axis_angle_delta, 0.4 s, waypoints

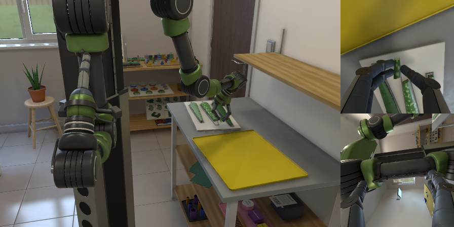R 117 -262 1303, -57 81 14, -12 9 -99, 126, tips 0 -75 146, 12 74 147, -12 74 147. L 150 667 867, 0 -1 -100, -95 -32 0, 11, tips 0 15 145, 12 -14 146, -12 -13 146. Base. Camera 638 -775 1530, -45 80 -39, 87 49 0

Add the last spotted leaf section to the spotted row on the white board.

right position: 0.0 0.0 0.0; rotation: 0.73 -0.47 0.50 0.1
left position: -3.9 3.1 -1.1; rotation: 0.03 0.01 1.00 13.3; gripper: 0.0; thumb: 0.0 -0.5 -0.2; index: 0.0 0.3 -0.1; middle: 0.0 0.4 -0.2
